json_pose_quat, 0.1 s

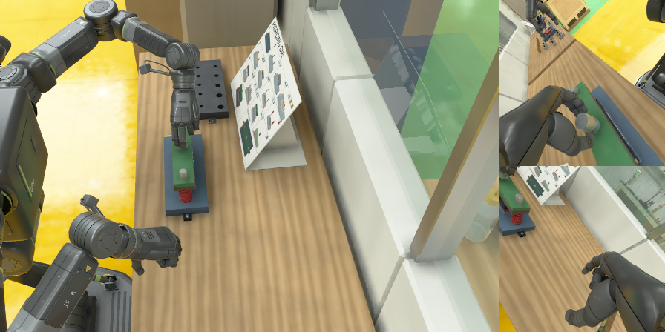R 372 -272 219, 0 0 -100, 91 42 0, 47, tips 15 4 124, 15 90 125, 6 43 74, -10 40 66, -21 39 60. L 430 160 164, 0 1 -100, 9 100 1, 37, tips 15 -20 124, 23 -72 125, 6 -73 126, -10 -42 58, -22 -41 53. Base. Camera 476 -871 1163, 10 67 -74, 99 -13 1
{"right": {"position": [0.372, -0.272, 0.219], "rotation": [0.000, 0.539, 0.842, -0.001], "gripper": 0.047, "thumb": [0.015, 0.004, 0.124], "index": [0.015, 0.090, 0.125], "middle": [0.006, 0.043, 0.074], "ring": [-0.010, 0.040, 0.066], "little": [-0.021, 0.039, 0.060]}, "left": {"position": [0.430, 0.160, 0.164], "rotation": [0.001, -0.045, -0.999, -0.005], "gripper": 0.037, "thumb": [0.015, -0.020, 0.124], "index": [0.023, -0.072, 0.125], "middle": [0.006, -0.073, 0.126], "ring": [-0.010, -0.042, 0.058], "little": [-0.022, -0.041, 0.053]}, "base": [0.000, 0.000, 0.000]}

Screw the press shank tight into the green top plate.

{"right": {"position": [0.371, -0.272, 0.219], "rotation": [0.001, 0.539, 0.842, 0.000], "gripper": 0.048}, "left": {"position": [0.430, 0.159, 0.164], "rotation": [0.001, 0.185, -0.983, -0.001], "gripper": 0.038, "thumb": [0.015, -0.021, 0.124], "index": [0.023, -0.073, 0.126], "middle": [0.007, -0.073, 0.125], "ring": [-0.010, -0.040, 0.063], "little": [-0.021, -0.039, 0.057]}}
